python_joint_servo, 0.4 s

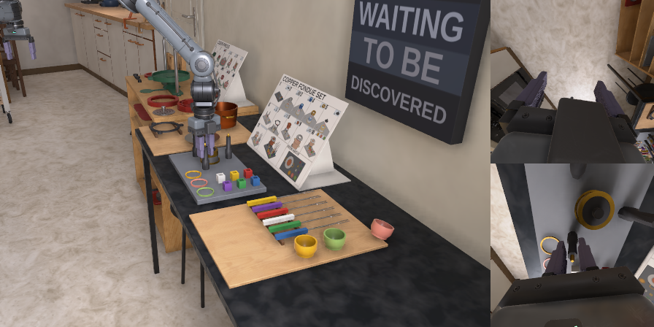R joints -30 54 -1 37 -45 6 145, 15 -721 79, 0 0 -100, 91 -42 0, 25. L joints -38 -7 14 134 35 -96 -20, 181 349 261, 0 0 -100, 50 -87 0, 94. Torso joints 648. Base. Camera -1086 -1457 633, 80 43 -41, 47 -88 1
right.servo_j([-0.516, 0.946, -0.019, 0.639, -0.779, 0.106, 2.524])
right.gripper.move(0.025)
left.servo_j([-0.662, -0.119, 0.252, 2.331, 0.604, -1.683, -0.351])
left.gripper.move(0.094)
torso.move(0.648)
base.move(0.000, 0.000, 0.000)

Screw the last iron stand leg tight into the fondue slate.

right.servo_j([-0.529, 1.004, -0.197, 0.694, -0.681, 0.195, 2.147])
right.gripper.move(0.024)
